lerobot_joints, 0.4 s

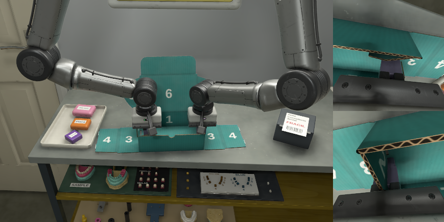R joints -27 17 -44 101 -8 -70 43, 84 -97 16, 0 0 -100, -11 99 0, 3. L joints -3 31 -88 107 -2 -76 94, 30 88 43, 0 0 -100, -10 100 0, 0. Torso joints 722. Base. Camera -780 -22 704, 82 5 -57, 5 -100 0
{"right_j1.pos": -27.2, "right_j2.pos": 17.2, "right_j3.pos": -44.4, "right_j4.pos": 101.4, "right_j5.pos": -8.2, "right_j6.pos": -70.3, "right_j7.pos": 43.1, "right_grip.pos": 3, "left_j1.pos": -3.1, "left_j2.pos": 30.6, "left_j3.pos": -87.7, "left_j4.pos": 107.3, "left_j5.pos": -2.0, "left_j6.pos": -76.4, "left_j7.pos": 94.2, "left_grip.pos": 0, "t1.pos": 722.3, "forward.pos": 0.0, "left.pos": 0.0, "turn_left.pos": 0.0}

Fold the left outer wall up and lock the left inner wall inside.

{"right_j1.pos": -26.8, "right_j2.pos": 16.9, "right_j3.pos": -44.2, "right_j4.pos": 100.7, "right_j5.pos": -7.3, "right_j6.pos": -70.7, "right_j7.pos": 42.8, "right_grip.pos": 0, "left_j1.pos": -2.5, "left_j2.pos": 41.7, "left_j3.pos": -87.1, "left_j4.pos": 122.5, "left_j5.pos": -0.6, "left_j6.pos": -80.4, "left_j7.pos": 93.6, "left_grip.pos": 0, "t1.pos": 722.0, "forward.pos": 0.0, "left.pos": 0.1, "turn_left.pos": 0.0}
